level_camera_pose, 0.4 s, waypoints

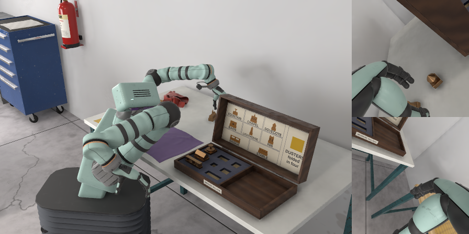R -160 768 1040, 0 100 0, 100 0 -10, 81, tips 13 -10 103, 18 89 104, 3 90 105. L 207 821 1788, -1 100 -1, -89 -1 46, 50, tips 13 -8 104, 18 -71 106, 3 -71 105. Base. Camera 953, -1 43 90, 100 3 0
R460692510500600500600500490081t500500500i500500500m500500500 L552705697499600499411499546050t500500500i500500500m500500500 B500500500

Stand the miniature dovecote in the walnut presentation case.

L565714684500600500411500545049t500499500i500501500
